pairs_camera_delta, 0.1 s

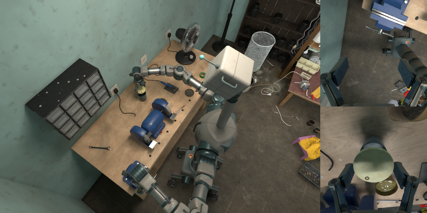R -164 -146 1653, 5 51 86, 65 -67 36, 79. L -88 422 1093, 4 51 86, 29 -83 48, 96. Base. Camera 1472, -4 -52 -86

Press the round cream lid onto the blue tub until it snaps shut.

R: position x=+0 y=+3 z=+3 grip=-9 | L: position x=+0 y=+0 z=+0 | base forward=+0 left=+0 turn_left=+0.0
